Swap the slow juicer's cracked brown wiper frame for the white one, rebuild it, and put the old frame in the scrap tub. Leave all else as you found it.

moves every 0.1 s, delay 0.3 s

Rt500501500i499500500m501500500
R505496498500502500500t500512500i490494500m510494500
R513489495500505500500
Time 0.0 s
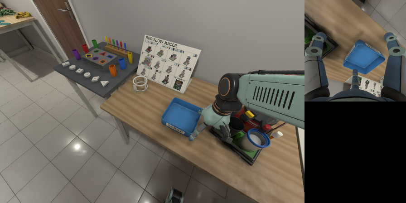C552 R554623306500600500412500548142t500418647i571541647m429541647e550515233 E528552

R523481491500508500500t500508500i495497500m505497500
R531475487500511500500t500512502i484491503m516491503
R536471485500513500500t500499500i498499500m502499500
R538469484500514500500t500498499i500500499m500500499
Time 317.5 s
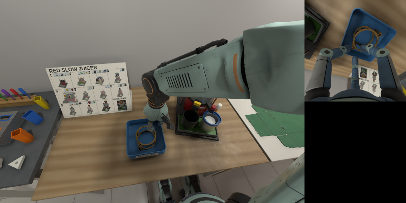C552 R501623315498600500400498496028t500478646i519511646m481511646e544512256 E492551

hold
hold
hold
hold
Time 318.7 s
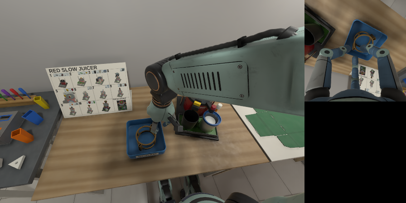C552 R504614309500600500400500496028t500478646i519511646m481511646e550510247 E492551

hold
hold
hold
hold
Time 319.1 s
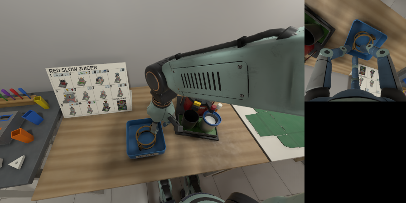C552 R504614309500600500400500496028t500478646i519511646m481511646e550510247 E492551

done
